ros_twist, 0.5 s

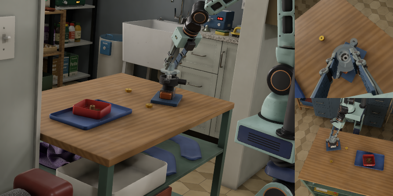R 526 19 1040, 52 -18 -83, -32 -95 0, 32. Base. Camera -704 1561 1469, 63 -72 -28, -73 -67 10

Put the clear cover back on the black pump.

twist: {linear: {x: 0.000, y: 0.000, z: -0.025}, angular: {x: 0.00, y: 0.00, z: 0.00}}
gripper: {position: 0.022}
cmd_vel: {linear: {x: 0.000, y: 0.000}, angular: {z: 0.000}}
